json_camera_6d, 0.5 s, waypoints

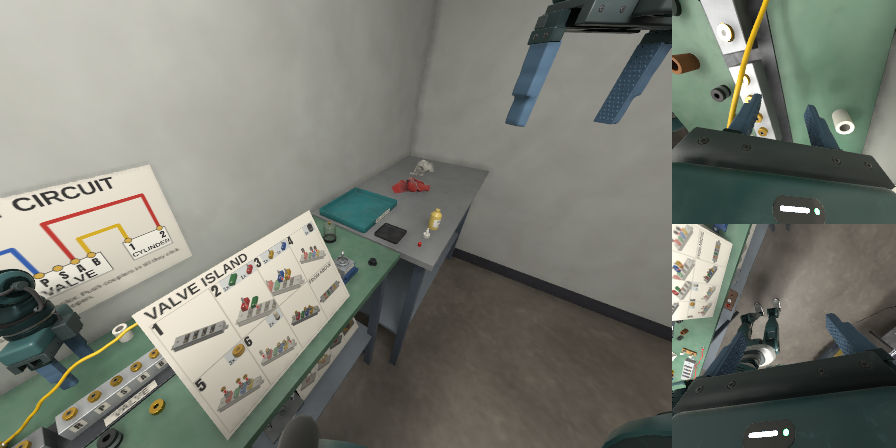R 265 -128 258, 0 83 55, 99 -7 11, 110. L -536 294 463, 13 89 44, -46 -34 82, 60. Base. Camera 1437, 0 -83 -55
{"right": {"position": [0.265, -0.128, 0.258], "rotation": [-0.129, -0.549, 0.826, 0.992, -0.071, 0.107], "gripper": 0.110}, "left": {"position": [-0.536, 0.294, 0.463], "rotation": [-0.877, 0.311, -0.367, -0.463, -0.339, 0.819], "gripper": 0.060}, "base": [0.000, 0.000, 0.000]}

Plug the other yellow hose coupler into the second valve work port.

{"right": {"position": [0.265, -0.127, 0.258], "rotation": [-0.129, -0.549, 0.826, 0.992, -0.072, 0.107], "gripper": 0.110}, "left": {"position": [-0.614, 0.347, 0.405], "rotation": [-0.732, -0.039, -0.680, -0.618, -0.383, 0.686], "gripper": 0.060}, "base": [0.000, 0.000, 0.000]}
